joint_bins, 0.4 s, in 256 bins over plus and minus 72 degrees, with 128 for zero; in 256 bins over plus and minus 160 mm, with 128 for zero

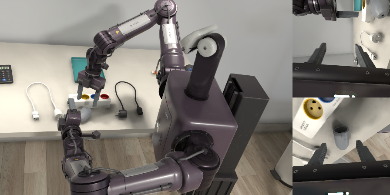R joints -4 123 -5 126 -52 24 75, 385 -342 90, 9 15 -98, -86 51 0, 69. L joints 91 22 -125 104 34 1 -17, 451 -191 151, 17 -99 0, 17 3 -98, 69. Torso joints 621. Camera 395 827 957, -18 -80 -57, -98 9 19

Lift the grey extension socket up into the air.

117 126 130 128 134 121 128 159 128 128 128 128 128 128 128 161 130
